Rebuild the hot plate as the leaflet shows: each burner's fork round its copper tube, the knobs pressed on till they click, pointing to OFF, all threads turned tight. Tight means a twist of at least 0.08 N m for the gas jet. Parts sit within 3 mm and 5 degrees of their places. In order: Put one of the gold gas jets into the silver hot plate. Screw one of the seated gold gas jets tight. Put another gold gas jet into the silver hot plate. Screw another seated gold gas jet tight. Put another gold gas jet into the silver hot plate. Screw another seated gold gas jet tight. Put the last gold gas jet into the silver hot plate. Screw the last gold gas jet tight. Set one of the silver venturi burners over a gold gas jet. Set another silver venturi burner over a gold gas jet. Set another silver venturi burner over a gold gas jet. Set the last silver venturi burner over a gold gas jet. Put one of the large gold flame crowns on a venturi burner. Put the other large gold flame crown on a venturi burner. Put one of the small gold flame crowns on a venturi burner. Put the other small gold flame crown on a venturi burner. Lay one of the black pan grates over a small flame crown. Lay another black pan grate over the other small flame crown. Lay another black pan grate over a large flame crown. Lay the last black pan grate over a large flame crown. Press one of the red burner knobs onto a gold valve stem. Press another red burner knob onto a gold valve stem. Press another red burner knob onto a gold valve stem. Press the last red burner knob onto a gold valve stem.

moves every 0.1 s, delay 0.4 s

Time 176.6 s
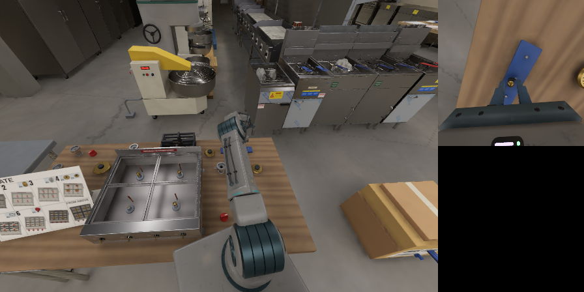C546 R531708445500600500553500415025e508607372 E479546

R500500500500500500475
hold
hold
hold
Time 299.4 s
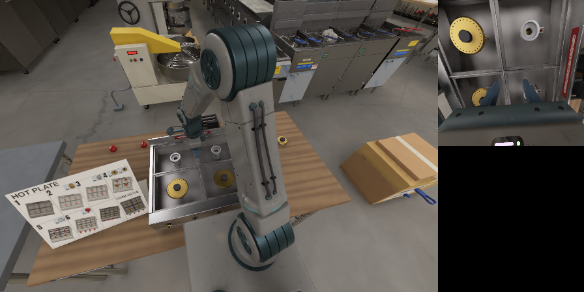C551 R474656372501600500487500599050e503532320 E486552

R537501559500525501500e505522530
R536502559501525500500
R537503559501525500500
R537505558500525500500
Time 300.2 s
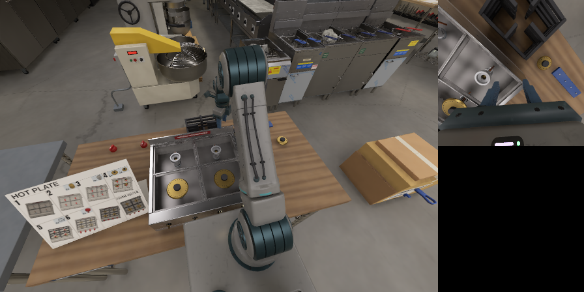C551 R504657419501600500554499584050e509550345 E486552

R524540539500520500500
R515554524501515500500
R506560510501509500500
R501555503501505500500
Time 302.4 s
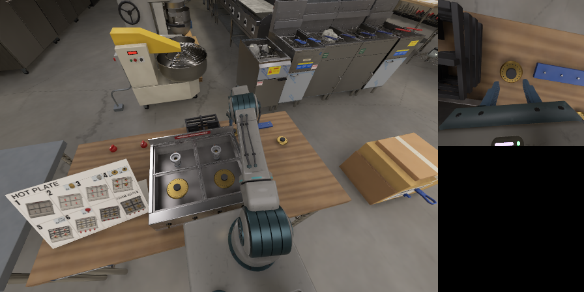C551 R523695447500600500589500546050e517597369 E486552

R500512500
hold
hold
hold
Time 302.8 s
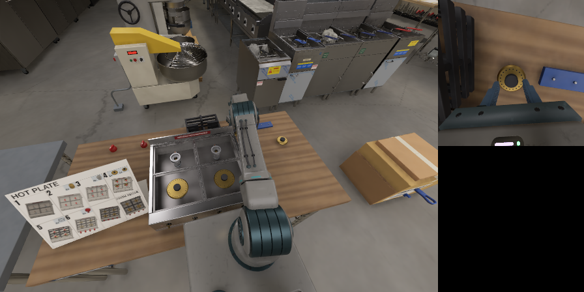C551 R523706447500600500589500546050e518606370 E486552

R501500500500500500460
R501500500500500500460
R500500500500500500467
hold
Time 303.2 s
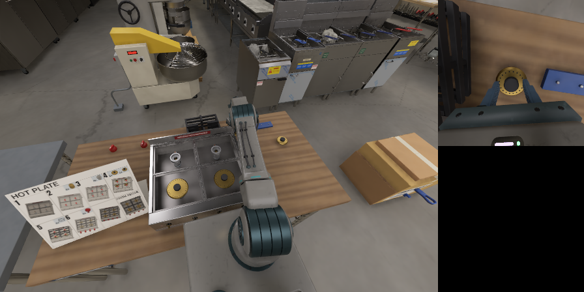C551 R523708447500600500589500546050e518607370 E486552

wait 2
R500479500500499500500
R500458500500498500500
R500438501500496500500
R500434499500496500500
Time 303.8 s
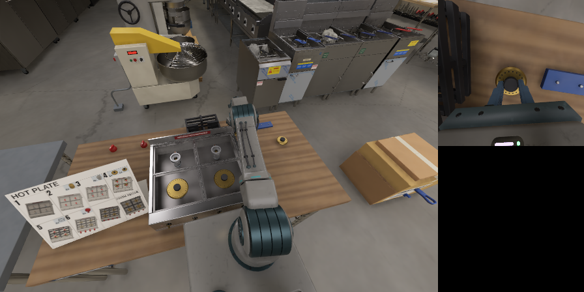C551 R523708447500600500589500546031e518607370 E486552

R500432499500495500500
R498432497500494500500
R494435489500492500500e493455483
R489440480500490499500
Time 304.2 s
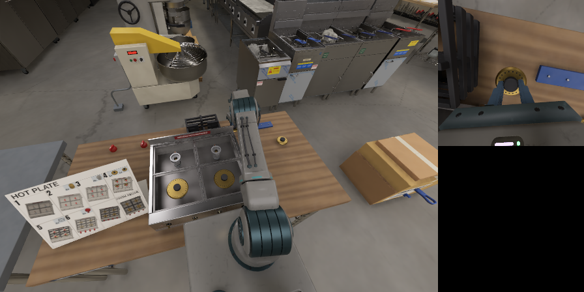C551 R523692447500600500587500550031e518592368 E486552

R482449466500487499500
R477460456500484499500
R473473448499482500500
R471483444499482499500
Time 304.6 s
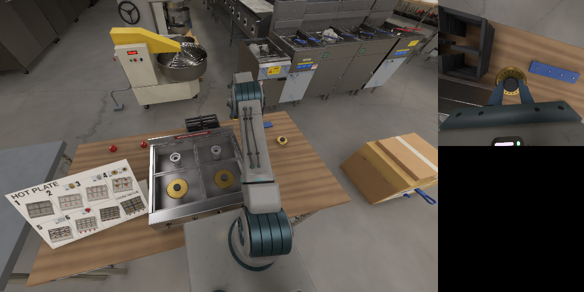C551 R521665444500600501582500557031e515572360 E486552

R470492442499482499500
R469498441500482499500
R470502441500482500500
R470506442499482500500
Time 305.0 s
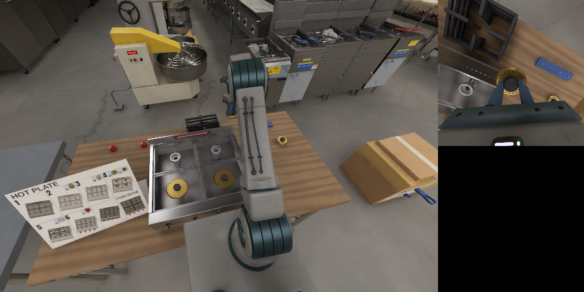C551 R512651427500600500567500574031e511551346 E486552

R473516447499483499500
R477527455499485499500
R486539473499489500500
R494543490
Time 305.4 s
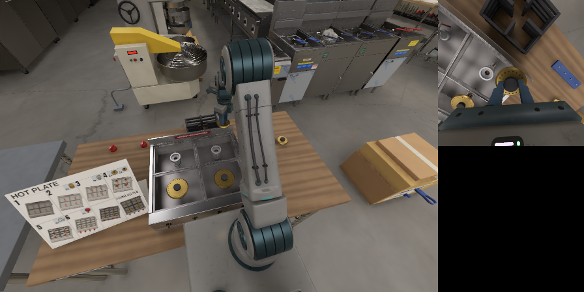C551 R501650407501600501550499587031e509541334 E486552

R500531500500498500500
R501512501
R501499499
hold
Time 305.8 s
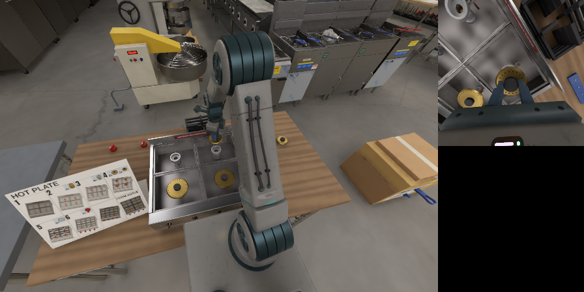C551 R491663389502600500529499596031e505540333 E486552

R500500500
R500502500
R502507498500500502500
R504511497
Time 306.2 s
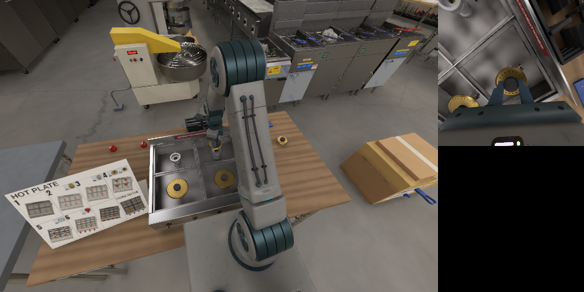C551 R492668389502600500529499596031e504541334 E486552

R504512497499500503500
R502510498
R501510499
R500510499
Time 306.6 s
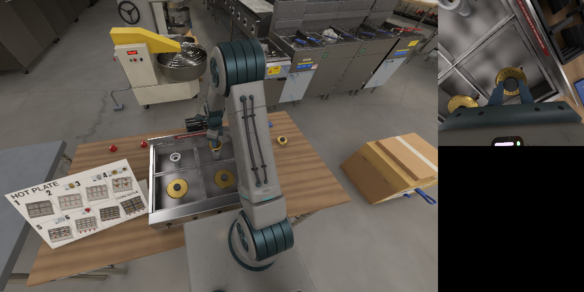C551 R492670388500600500529500596031e506542336 E486552

R500509500
R500506500
hold
hold
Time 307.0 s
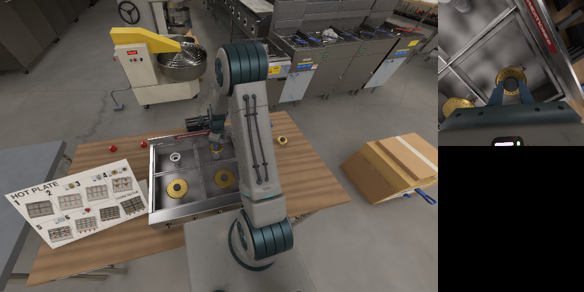C551 R493675387498600499529501596031e506545339 E486552

R500501500500500500519
hold
hold
hold
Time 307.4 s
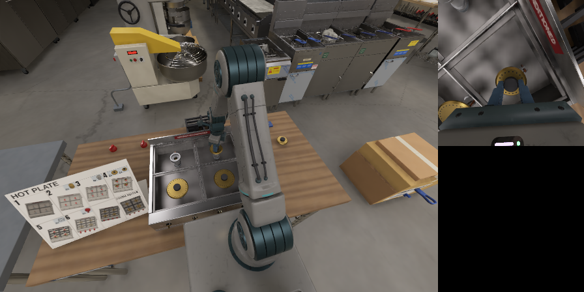C551 R493677388498600500529501596031e506546339 E486552

R500498499
R500491500
R500481500
R500469500
R500462500
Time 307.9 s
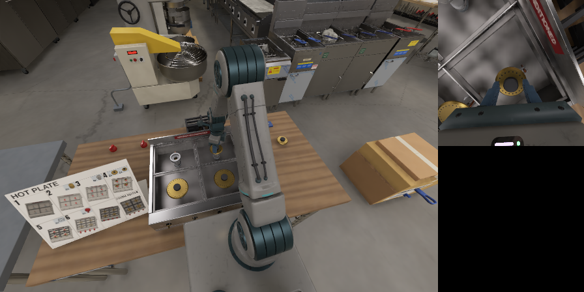C551 R493678388498600500529501596050e506546340 E486552

R500472500
hold
hold
hold
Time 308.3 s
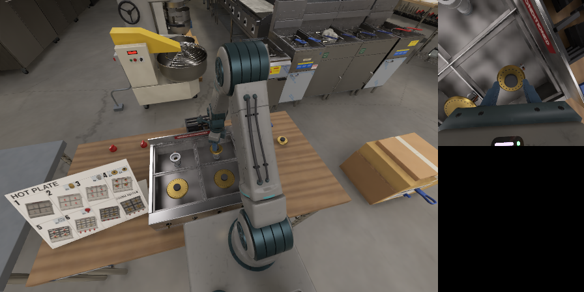C551 R493669388498600500529501596050e508540333 E486552

hold
R524505509500510500500
R549510520500521500500
R566513526500527500500e519512519
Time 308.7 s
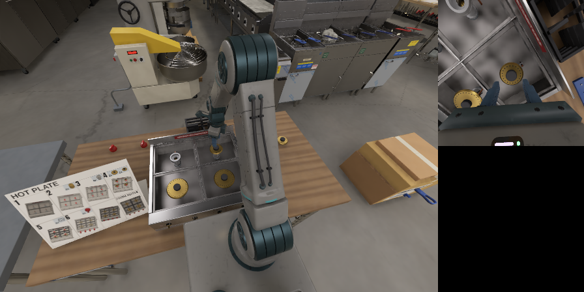C551 R493664387498600500529501596050e508539331 E486552

R566513525500527500500
R563513524500526500500
R563513524500526500500
R564513525500526499500
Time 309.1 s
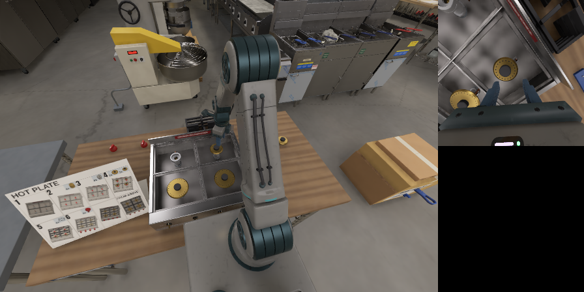C551 R505666392498600500545501589050e513541336 E486552

R563513524500526499500
R562513525500526500500
R564513524500527500500
R564512525500527500500
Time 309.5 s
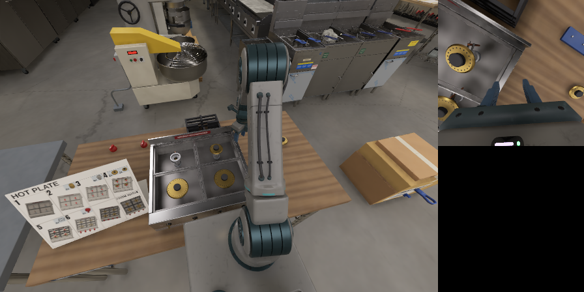C551 R531672402498600500574501567050e522548344 E486552

R563512524500526499500
R563513525500526499500
R563513524500526500500
R564513524501526500500
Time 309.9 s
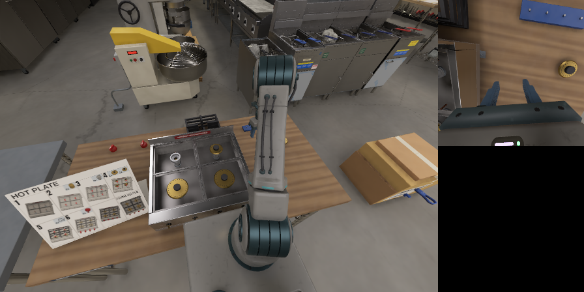C551 R556677411499600500594501535050e533559353 E486552

R562514523501525500500
R552518520501522500500
R539521516500516500500
R522515509500509499500
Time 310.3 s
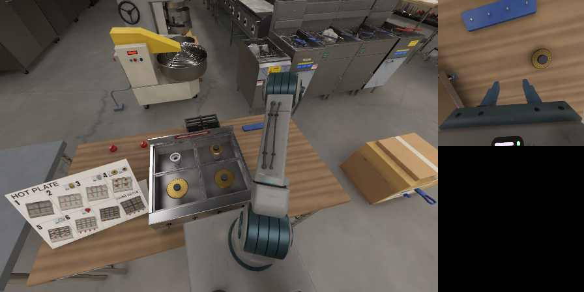C551 R582682421499600500600501499050e546576359 E486552

hold
hold
hold
hold
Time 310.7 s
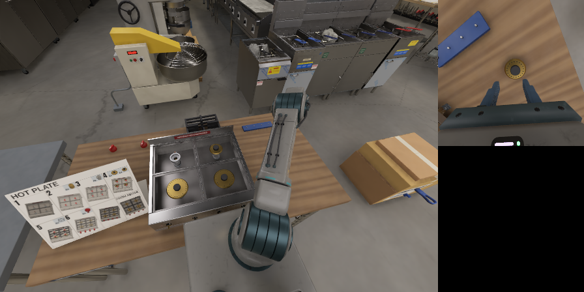C551 R601689428499600500596501472050e556594362 E486552

R500512499
R499523498
R499532497
R499529498
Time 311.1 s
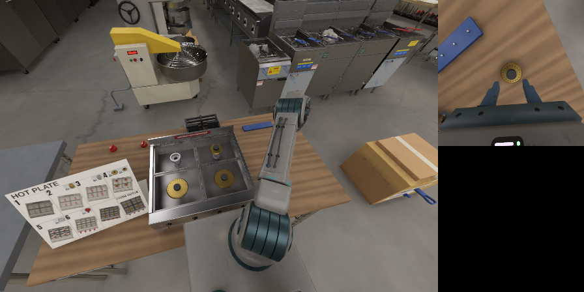C551 R602690428500600500596500471050e556594362 E486552

R499527498
R499523499
R500517500
R500510500
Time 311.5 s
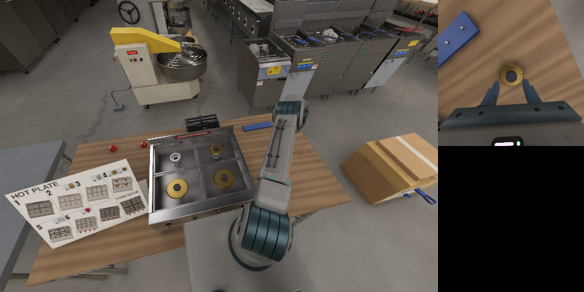C551 R602699427500600500596500471050e557600363 E486552

R501504500
hold
hold
R500500500500500500460
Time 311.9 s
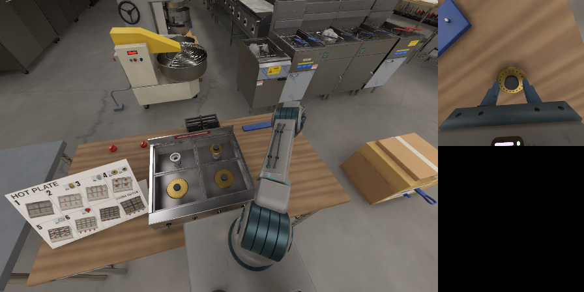C551 R601707427500600500596500471050e558606363 E486552

R499500500500500500460
R500500500500500500460
R499500500500500500490
R500500500500500500490
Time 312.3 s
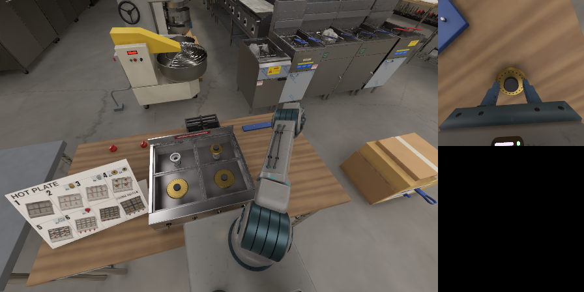C551 R601708427500600500596500471050e558606363 E486552

R500500500500500500490
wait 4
R500479500500499500500e495484500
R500456500500498500500e491466498
R500436501501497500500
R498433499500495500500
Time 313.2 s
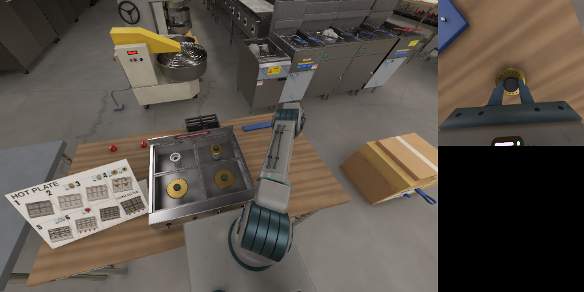C551 R601708427500600500596500471031e558606363 E486552

R490436497500492500500
R479440493500489500500
R462452487500486500500
R450464483499482500500
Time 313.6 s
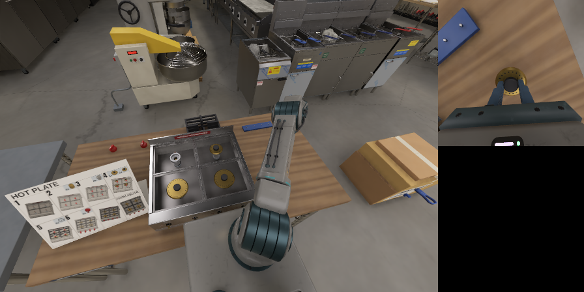C551 R602691427500600501597500474031e555591362 E486552

R441477481499480500500
R438483480500480500500
R437489479500480500500
R436492479500480500500
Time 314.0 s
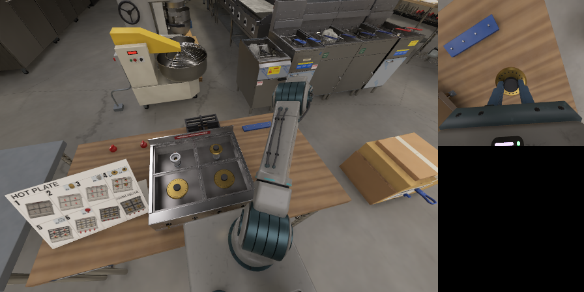C551 R591669424500600501599500490031e545569356 E486552

R436495479499480500500e467475483
R436496479499481500500
R437498479499481500500
R437500479500481500500
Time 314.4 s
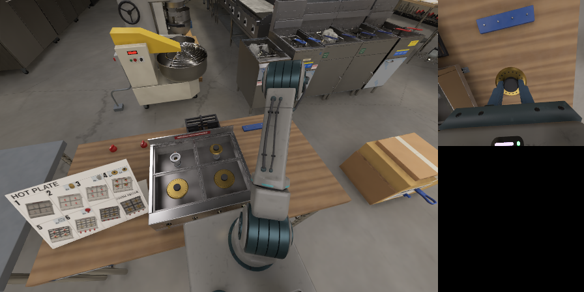C551 R566663416500600501598500518031e532554349 E486552

R437501479500481500500
R436501479500481500500
R437501479500480500500
R437502478500480500500
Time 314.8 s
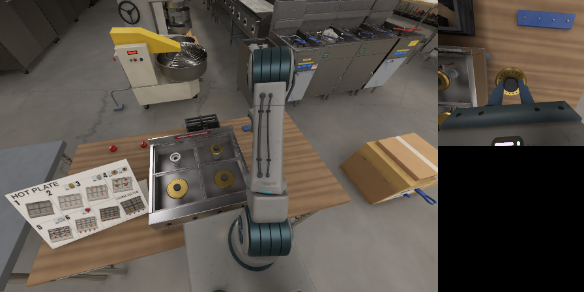C551 R541662408500600500590500544031e521546342 E486552

R437502479500481500500
R437502479499482500500
R437502479499481500500
R438502478500481500500
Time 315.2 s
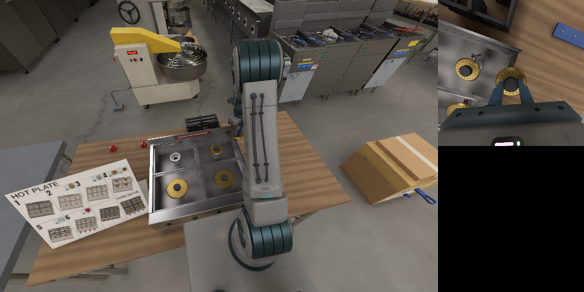C551 R515663400500600500575499567031e511542336 E486552

R437502479500481501500
R437501479500481501500e472503491
R437502480500481500500
R437502478500481500500
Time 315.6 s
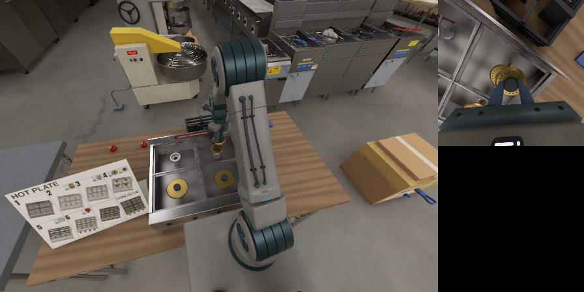C551 R490665392500600500554500584031e501541332 E486552

R437502478500481500500
R440502480500481500500
R448509483500484501500
R461514487500488501500
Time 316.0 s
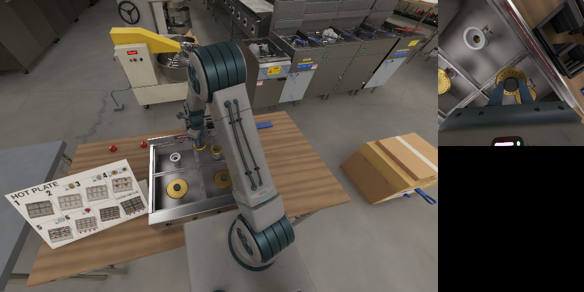C551 R468665385500600500534500594031e492542330 E486552

R479511493
R493504498500498500500
hold
hold
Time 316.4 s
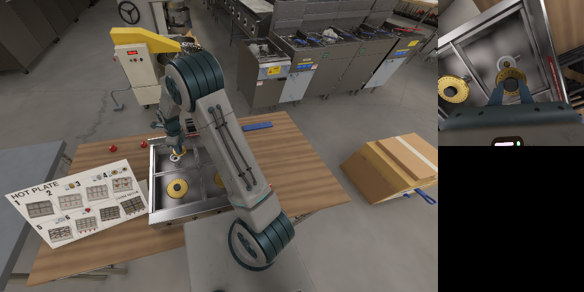C551 R442668376500600500507500600031e480548329 E486552

hold
hold
R501504502
R501510503
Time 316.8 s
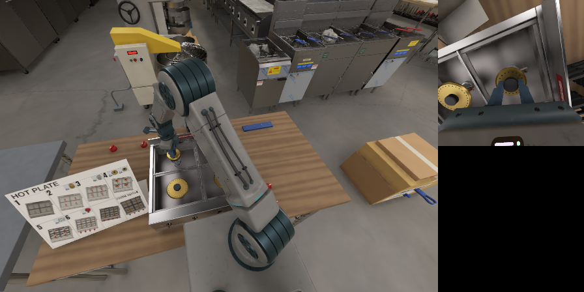C551 R438671375500600500503500600031e479549329 E486552

R501513503500499500500
R500512501
R500510500
R500509500
hold
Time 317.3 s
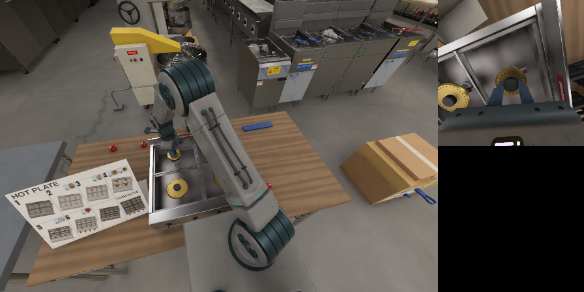C551 R438673376500600500503500600031e478551331 E486552

hold
R500502500500500500519
hold
hold
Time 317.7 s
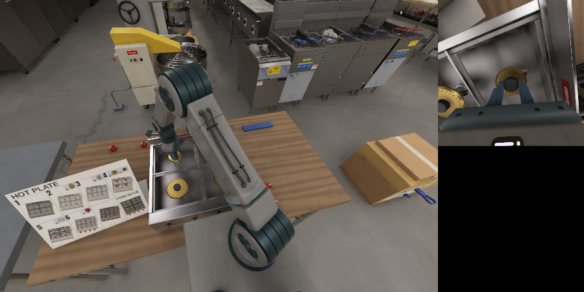C551 R438677376500600500502500600031e477553332 E486552

hold
R501499500
R500491500
R500481500
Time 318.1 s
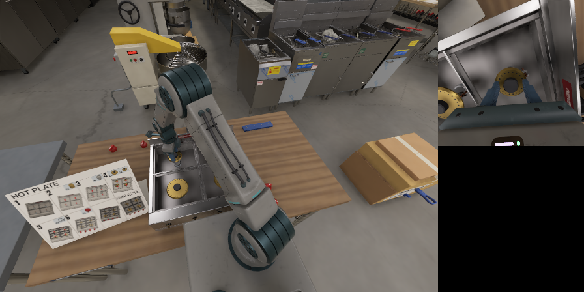C551 R438678376500600500502500600050e477553332 E486552

R500468499
R500463499
R500473500
R500489500
R500499500500500499500
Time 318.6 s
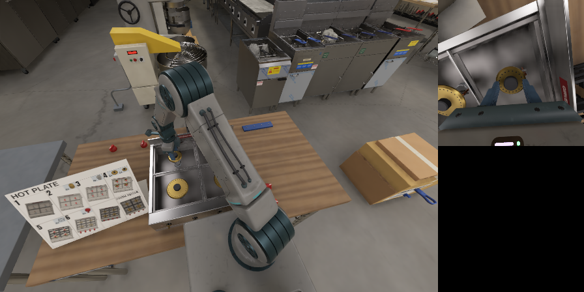C551 R438673376500600500502500600050e479549330 E486552

hold
hold
R507488515500498500497
R515477532500496500494
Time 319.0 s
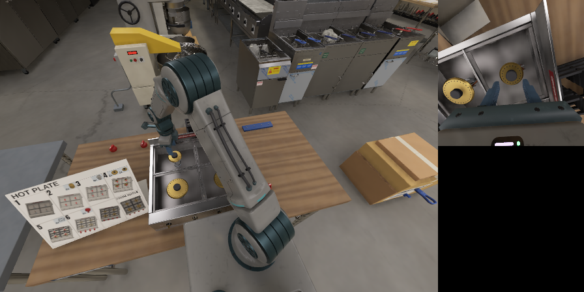C551 R438664376500600500503500600050e481546327 E486552

R524477548500495501500
R529489555500494501497
R530497560500494500500
R529499560500494500497
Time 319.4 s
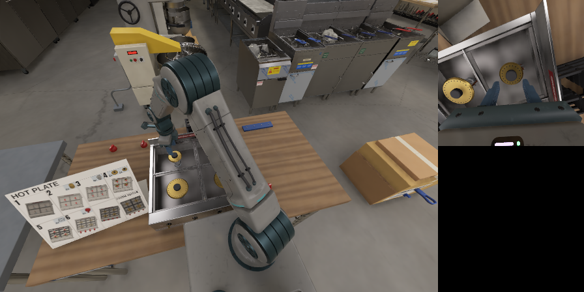C551 R440661380501600500501500600044e484545329 E486552

R529499559500493500500
R529500559501493500496e511529530
R529502559501493500500e510534530
R528505558501494500497
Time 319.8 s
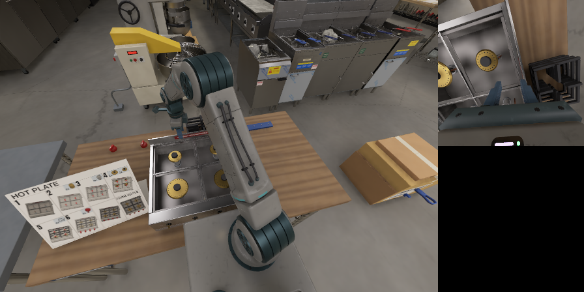C551 R451657401500600500493500600038e490552340 E486552

R528512557501494500500
R526521552501494501500
R516534533
R506542514501498500500
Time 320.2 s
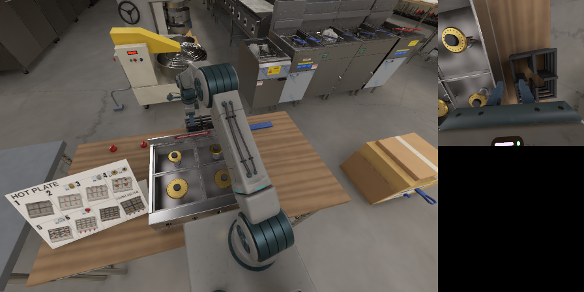C551 R463657425500600500483500599031e495565352 E486552

R500530501
R499513499
R500500500
R500499500500500500500
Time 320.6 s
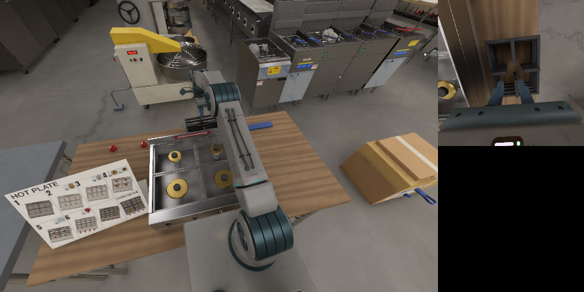C551 R471667442500600500477500597031e498584362 E486552

hold
R500500500
R500505501
R499515503
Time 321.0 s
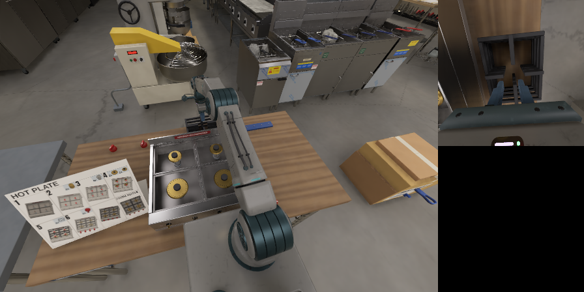C551 R471673442500600501476499597031e498585363 E486552

R499524505
R499526505499499499500
R499524504
R499522502
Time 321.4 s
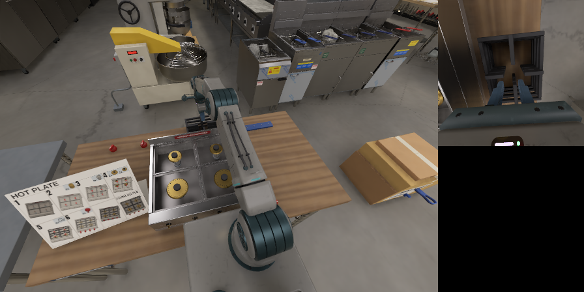C551 R471674442500600500476500597031e497587363 E486552

R500519500
R501512500
R500507500
hold
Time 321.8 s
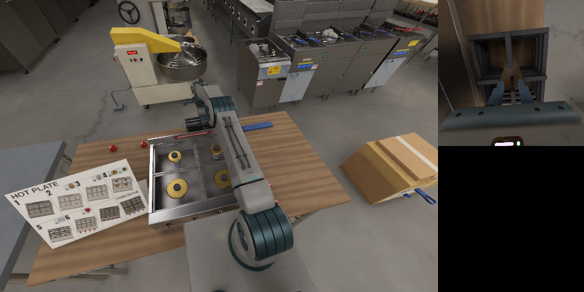C551 R471684444501600499475501597031e496597365 E486552

R500501500500500500522
hold
R501501500
hold
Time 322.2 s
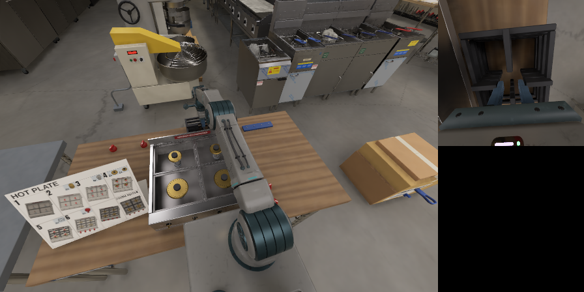C551 R471688444501600500475501597031e496600365 E486552

hold
hold
hold
hold
hold
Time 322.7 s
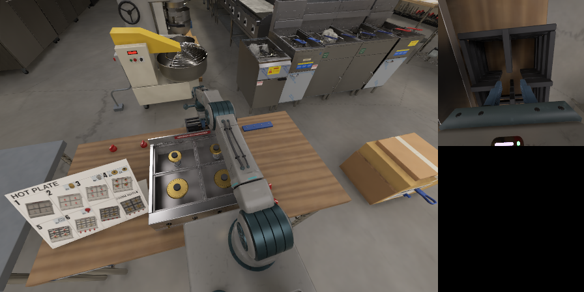C551 R471688444501600500475501597039e496600366 E486552

R501498500
R501484500
R501466499
R500445500
R499436499
R501436496
R505441491
R513456476
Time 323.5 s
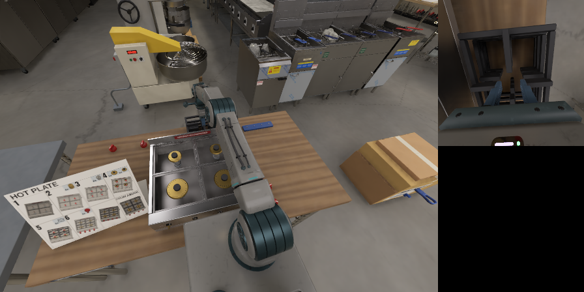C551 R471679443501600499475501597039e497593364 E486552

R520473460
R523488448500501499500
R522492446
R520494445
